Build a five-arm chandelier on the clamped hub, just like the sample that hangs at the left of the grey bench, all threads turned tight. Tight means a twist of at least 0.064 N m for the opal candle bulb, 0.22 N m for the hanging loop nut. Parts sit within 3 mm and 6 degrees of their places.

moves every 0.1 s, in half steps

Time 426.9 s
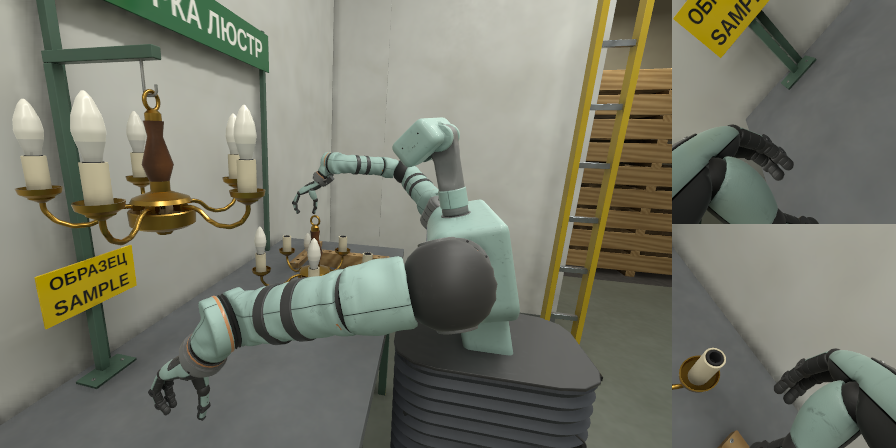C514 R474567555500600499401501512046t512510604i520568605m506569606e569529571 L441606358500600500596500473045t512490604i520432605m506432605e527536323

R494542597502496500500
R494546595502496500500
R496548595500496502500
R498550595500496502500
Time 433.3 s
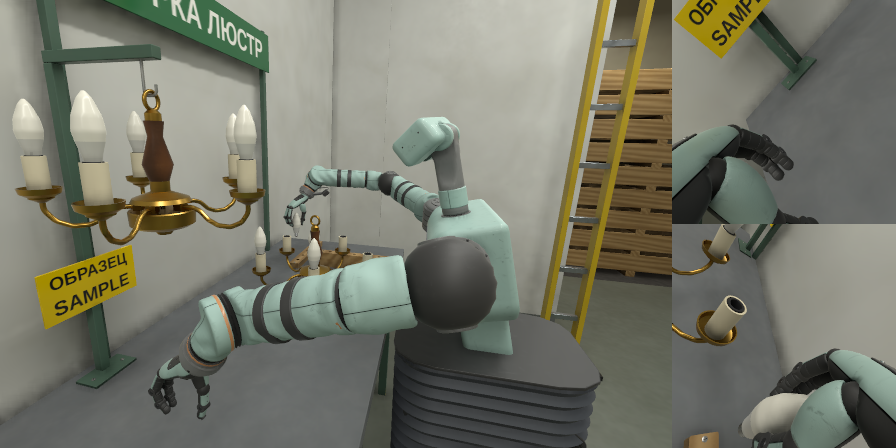C514 R463580566500600500415500448028t513517604i520558605m505558605e555540570 L441605358500600500596500473045t512490604i520432605m506432605e527536323

R492444422500466500500
R490446421498464500500
R490452421498466500500e453502475
R490464421500468500500e453512475
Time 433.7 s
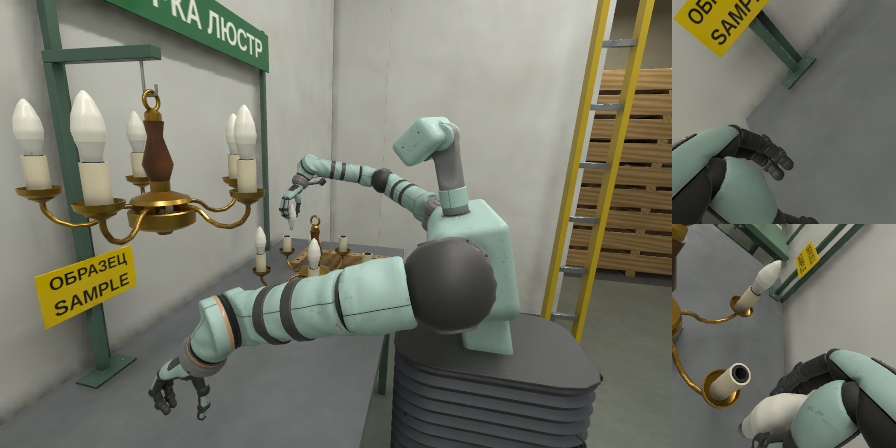C514 R461569548499600500431500427028t513517604i520558605m505558605e547538566 L441606358500600500596500473045t512490604i520432605m506432605e527536323

R492482428500472500500e455510477
R496494440498478500500e468510481
R500500458498484500500e478508486
R502502478500490500500
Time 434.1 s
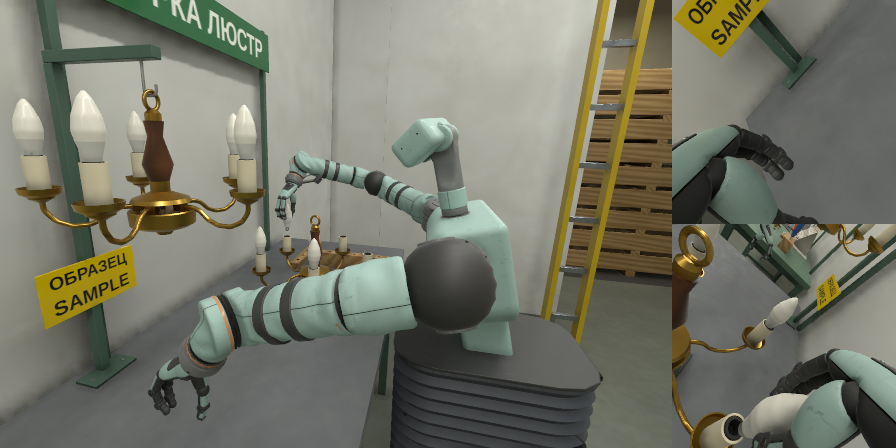C514 R459567535499600500445500416028t513517604i520558605m505558605e541539562 L441605358500600500596500473045t512490604i520432605m506432605e527536323

R501502490
R502500498
hold
hold
hold
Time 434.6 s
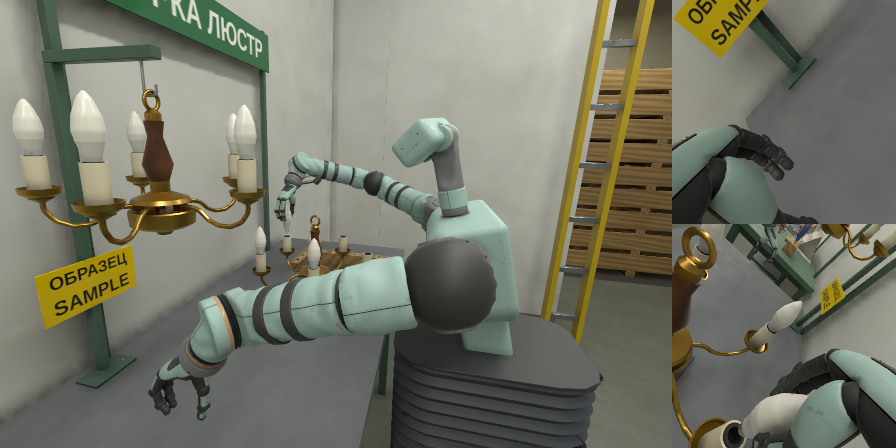C514 R459567534500600500446500416028t513517604i520558605m505558605e540540562 L441606358500600500596500473045t512490604i520432605m506432605e527536323

hold
R504498504
hold
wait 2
R504500500500500502500
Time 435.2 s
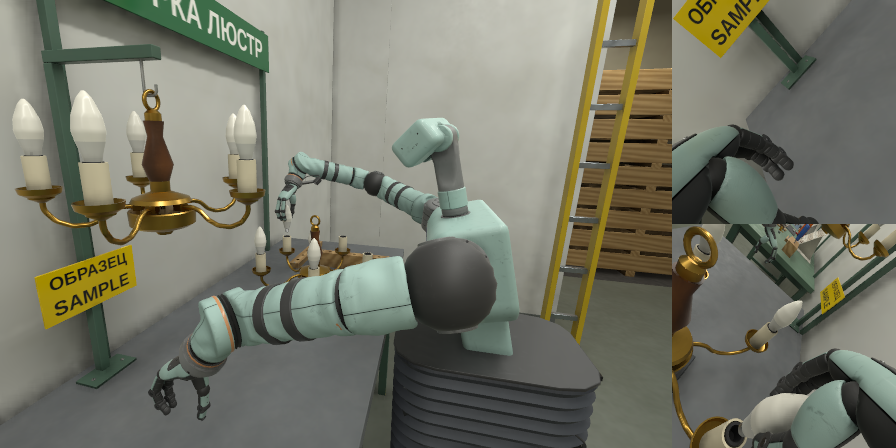C514 R459568534500600500446500416028t513517604i520558605m505558605e540540562 L441606358500600500596500473045t512490604i520432605m506432605e527536323

R504504500502500502500
R502510500
R502516500
R502518500
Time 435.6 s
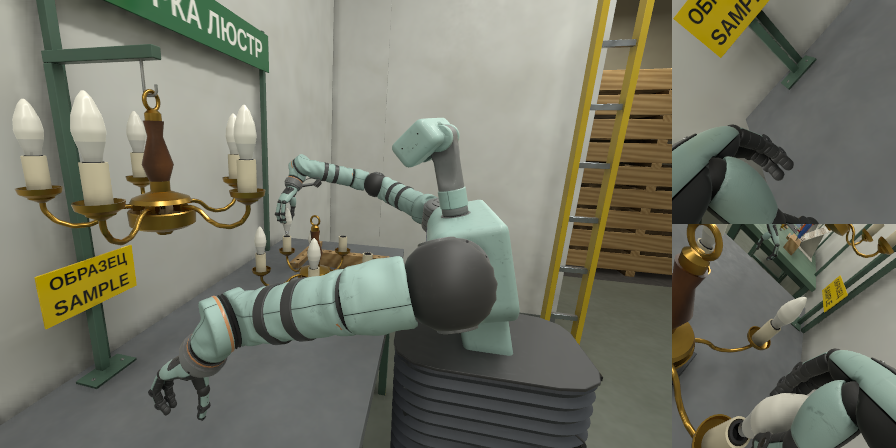C514 R459570534499600501446500416028t513517604i520558605m505558605e541541563 L441606358500600500596500473045t512490604i520432605m506432605e527536323

R504516500
R504508500
hold
hold
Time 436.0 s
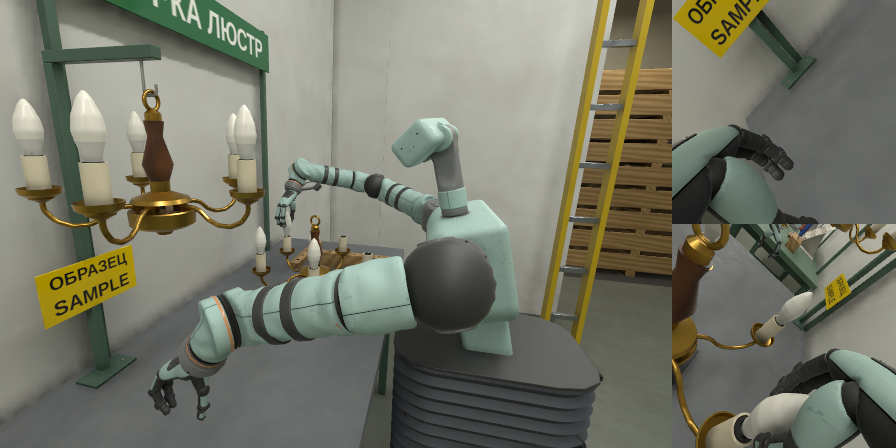C514 R459573534499600501446500416028t512518604i520558605m505559605e541542563 L441606358500600500596500473045t512490604i520432605m506432605e527536323

R504498502500510500500
R502498502500520500500
R502496502498526500500
R502496502498530500500
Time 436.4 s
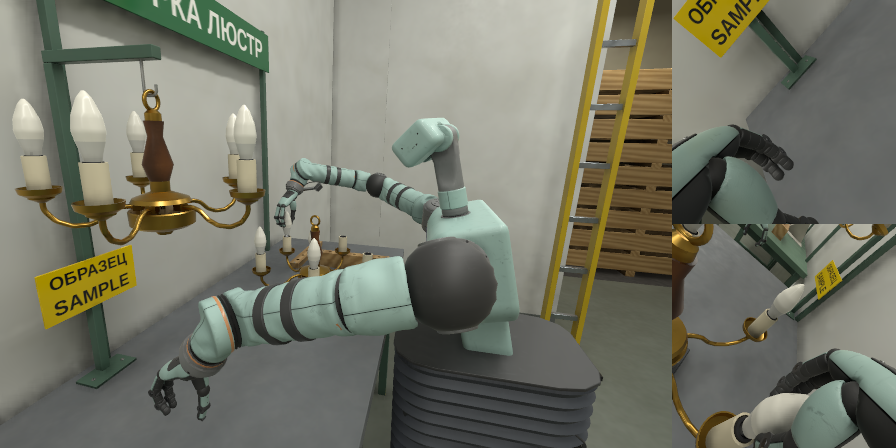C514 R459573534499600501436500423028t512518604i520558605m505559605e543541564 L441606358500600500596500473045t512490604i520432605m506432605e527536323

R502496502498534500500
R504496502498540500500
R504498502498562498500
R504496502500586500500e524458499
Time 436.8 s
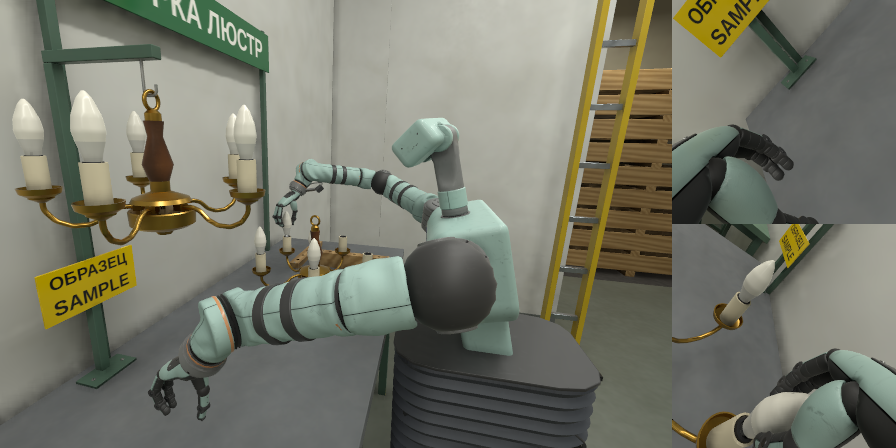C514 R459573534500600500414500450028t512518604i520558605m505559605e548538566 L441606358500600500596500473045t512490604i520432605m506432605e527536323

R504496502500598500500
R504498502500600500500
R504498500500598502500
R504496500500600502500
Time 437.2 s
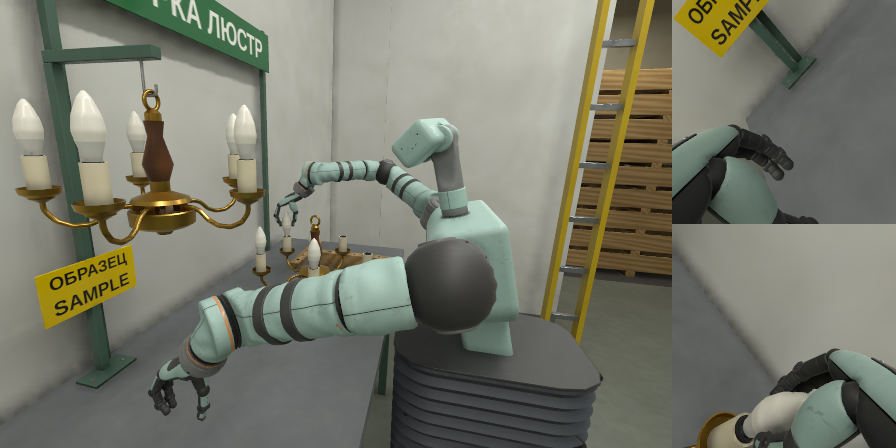C514 R459573534500600499402500522028t512519604i520559605m505559605e549528563 L441606358500600500596500473045t512490604i520432605m506432605e527536323

R502496500502600500500
R502496500502600500500t503514497i498491499m500492498e444452429
R504496500502600500500
R504496500502600500500t502511498i499493499m500494499
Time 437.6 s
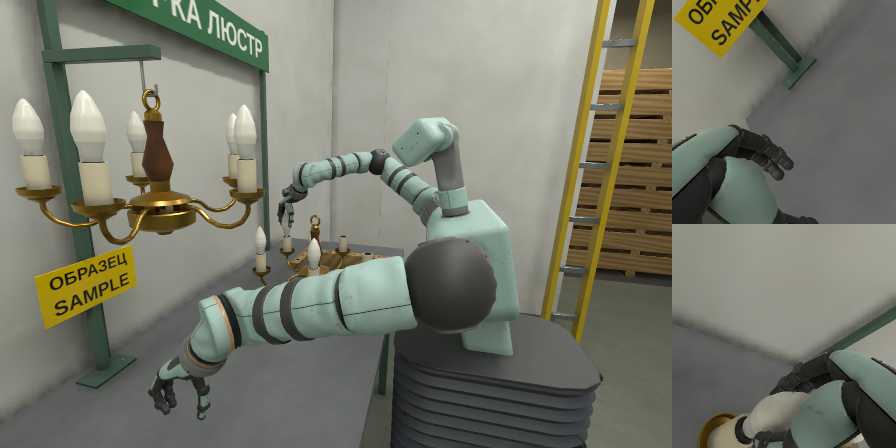C514 R459573534500600499444501583028t513518604i520559606m506559605e539518550 L441605358500600500596500473045t512490604i520432605m506432605e527536323

R502498500502600498500t500504499i500497499m500498499
R502496500502592498500t499500500i500500499m500501500
R504496500502558500500t499499500i500501500m500502500
R504496500502514500500t500498500i500502500m500502500
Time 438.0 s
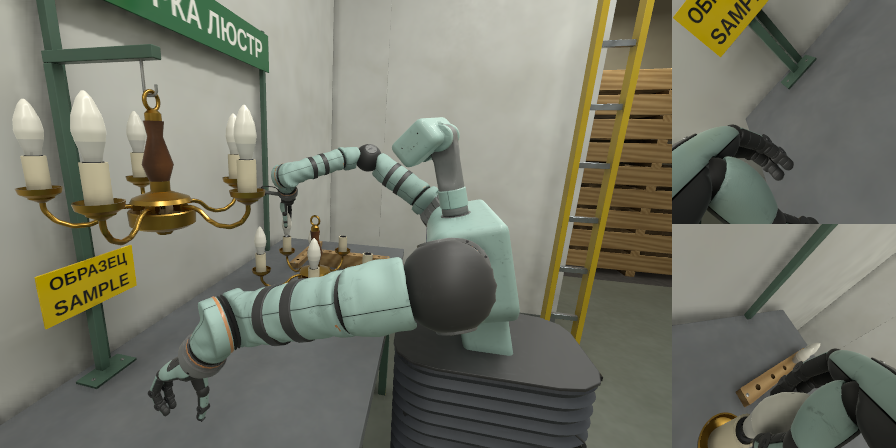C514 R459573534500600500503500600031t512517604i520560605m506561606e529515534 L441606357501600500596500473045t512490604i520432605m506432605e527536323

R504496502500460498500t500498500i500502500m500502500
R504498502500418500500t500495500i500505500m500505500
R504498502500400500500t500497500
R504498502500396500500
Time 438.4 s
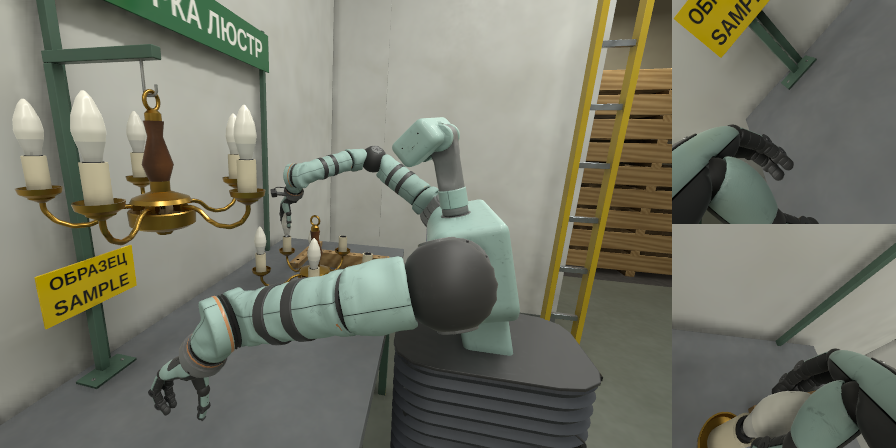C514 R459573534500600500455500589039t512513604i520565606m506565606e537517546 L441605358500600500596500473045t512490604i520432605m506432605e527536323

R502498502498396500500
R502498502498396500500
R502496502498396500500
R504496502498396502500e537540542
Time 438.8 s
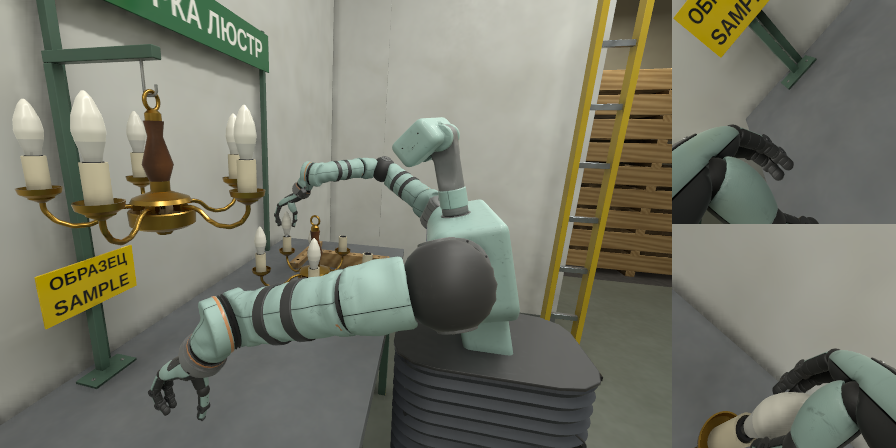C514 R459573534501600500405501530040t512513604i520566606m506567606e548527562 L441606358500600501596500473045t512490604i520432605m506432605e527536323

R502498504498398502500
R502498504498396500500
R500498502498396500500
R500498502498396500500t501504500i500496500m500496500
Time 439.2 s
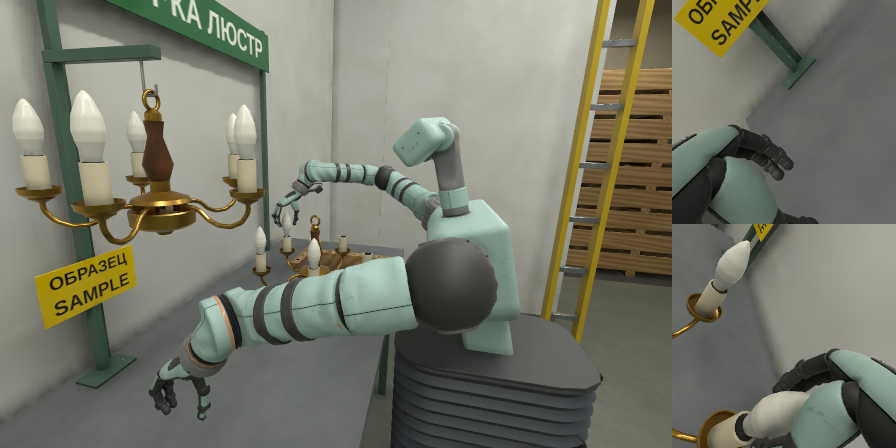C514 R459573534500600501411501454040t512513604i520566606m506567606e549536566 L441605358500600500596500473045t512490604i520432605m506432605e527536323

R502498500498396500500t501506500i500494500m500494500
R502498498498404500500m500494499
R502500498498438500500t500504500i500495499m500495499e449532469
R504498498498484498500t500503499i499497499m500498499
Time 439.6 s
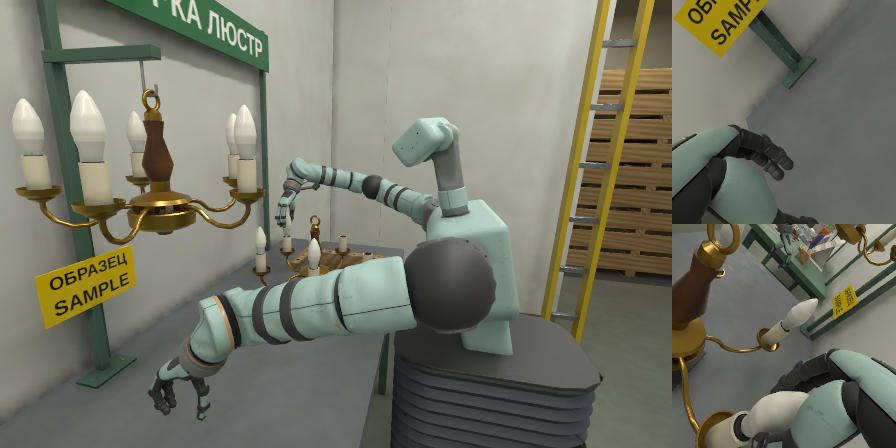C514 R459573534499600500456500410031t513517605i521561606m506561605e538544561 L441606358500600500596500473045t512490604i520432605m506432605e527536323

R504498500500540498500t500511498i499494499m500496499
R504496502500584500500t501519495i499492498m500493497
R506496501500600500500
R504496500500602500500t502519495i499490498m499491497
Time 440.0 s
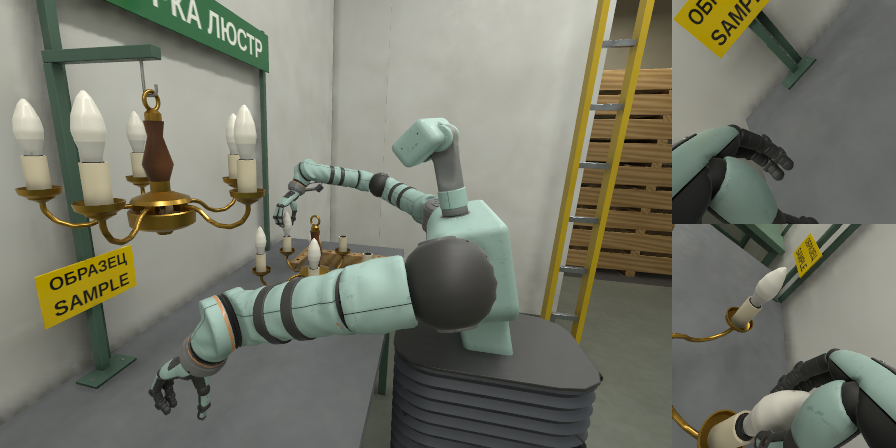C514 R459573535501600501418501442028t512520604i521560605m506560605e547540566 L441605358500600500596500473045t512490604i520432605m506432605e527536323

R502496498498602502500
R502496498498602502500
R502496500500604500500t503518495i498490498e483452472
R502496500500604500500
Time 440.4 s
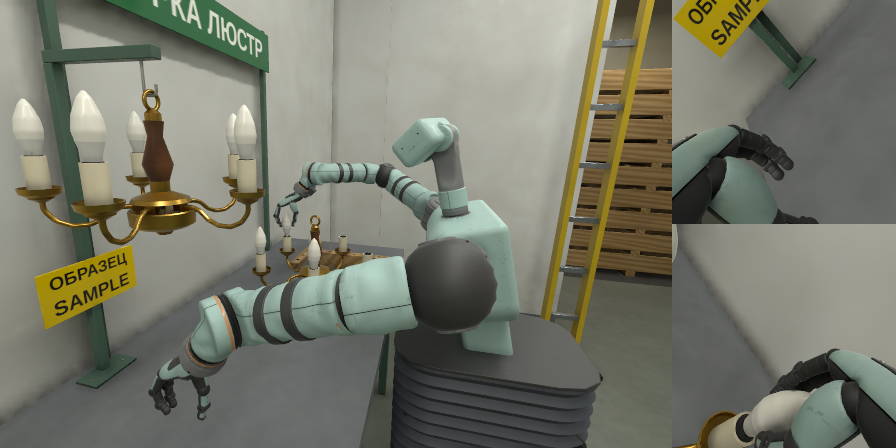C514 R459574534501600499401501516027t512519604i521559605m505560605e549531564 L441605358500600500596500473045t512490604i520432605m506432605e527536323

R502496500502604500500
R502496500502604500500
R502496500502604500500
R502496500502604500500t502513497i499493499m500494499
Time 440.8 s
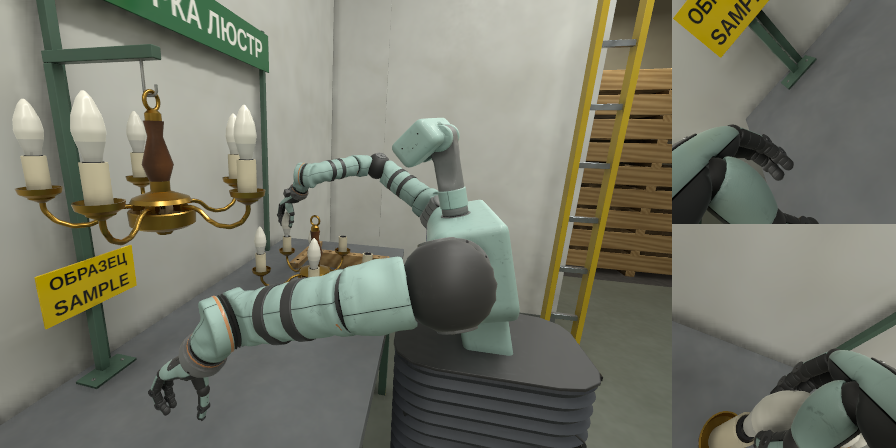C514 R459574534500600499442501581027t512519604i520559605m505559605e539522552 L441606358500600500596500473045t512490604i520432605m506432605e527536323

R502496500504604500500t501505499i500498499m500498499
R502496500504598498500t500499500i500501500m500501500
R502494500502562498500t500499500i500501500m500501500
Rt500499500i500502500m500502500
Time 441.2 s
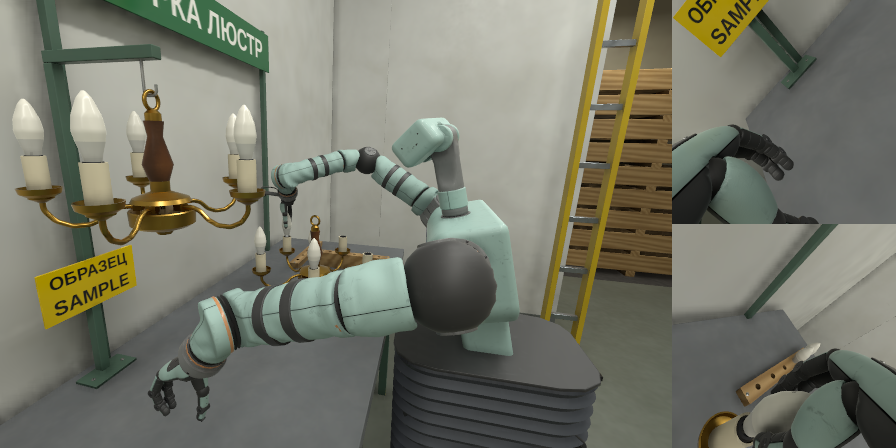C514 R459574534500600500503500600031t512518604i520561606m505561605e529517535 L441606357501600500596500473045t512490604i520432605m506432605e527536323

Rt500498500i500502500m500502500
Rt500495500i500505500m500505500
Rt500495500m500504500
R502498500500498500500
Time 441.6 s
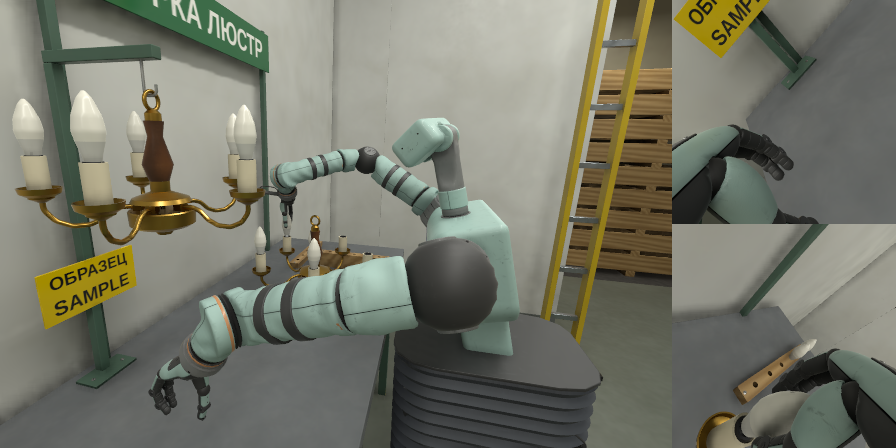C514 R459573534500600500504500600039t512514604i520565606m505565605e528517535 L441605358500600500596500473045t512490604i520432605m506432605e527536323

R502500502500466500500t501499500
R502498504500424500500
R504496504498402500500
R506496503498396502500e555532585
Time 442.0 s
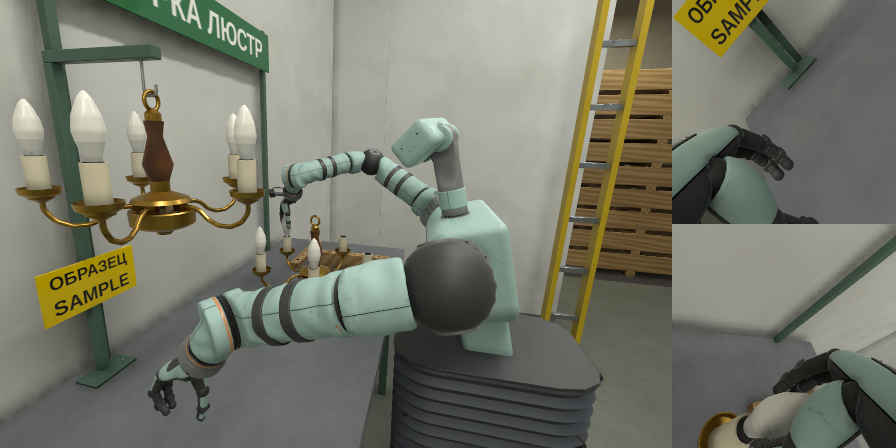C514 R459573534501600500458500591041t513513604i520566606m505566605e536520547 L441606358500600501596500473045t512490604i520432605m506432605e527536323

R504498502498396502500
R502498500500396500500
R502498502500396500500
R502498504498398500500
